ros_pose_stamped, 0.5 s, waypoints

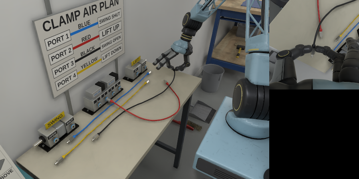R 501 -344 68, 13 31 -94, 71 63 31, 7, tips 0 -18 158, 30 108 169, 0 12 161, -30 111 168. Camera 90 716 726, 44 -68 -58, -84 -54 0
pose: {position: {x: 0.5015, y: -0.3436, z: 0.0677}, orientation: {x: -0.394, y: -0.903, z: -0.172, w: 0.001}}
gripper: {position: 0.0067}
thumb: {thumb_x: 0.0000, thumb_y: -0.0178, thumb_z: 0.1582}
index: {index_x: 0.0303, index_y: 0.1076, index_z: 0.1693}
middle: {middle_x: 0.0000, middle_y: 0.0122, middle_z: 0.1605}
ring: {ring_x: -0.0303, ring_y: 0.1107, ring_z: 0.1677}

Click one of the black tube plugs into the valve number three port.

pose: {position: {x: 0.4616, y: -0.2996, z: 0.0916}, orientation: {x: -0.014, y: -0.956, z: -0.292, w: 0.007}}
gripper: {position: 0.0000}
thumb: {thumb_x: 0.0000, thumb_y: -0.0074, thumb_z: 0.1523}
index: {index_x: 0.0303, index_y: 0.1036, index_z: 0.1717}
middle: {middle_x: 0.0000, middle_y: -0.0064, middle_z: 0.1490}
ring: {ring_x: -0.0303, ring_y: 0.1033, ring_z: 0.1723}
